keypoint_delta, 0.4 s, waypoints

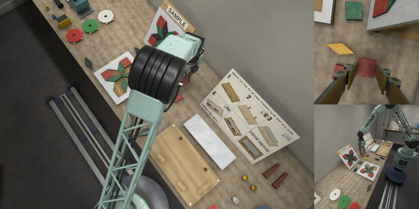R 140 1201 572, 0 100 0, 78 0 62, 53. Base. Camera 1272, -1 94 33, 100 1 0

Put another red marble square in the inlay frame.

R351484513505500504493501492 B500500500
